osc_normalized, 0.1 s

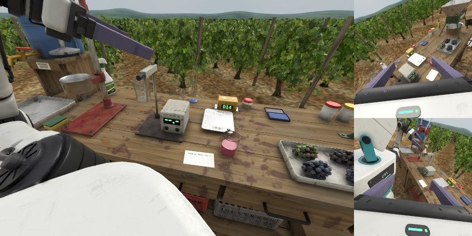R 330 -72 473, -22 87 -44, 95 29 9, 128. L 227 476 448, 88 15 -44, 9 -98 -16, 128. Camera 115 76 498, 42 72 -55, 86 -51 0

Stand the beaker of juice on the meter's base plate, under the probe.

[0.000, 0.000, 0.000, 0.000, 0.000, 0.000, -1.00, 0.122, 0.015, -0.041, -0.045, 0.035, 0.039, -1.00]
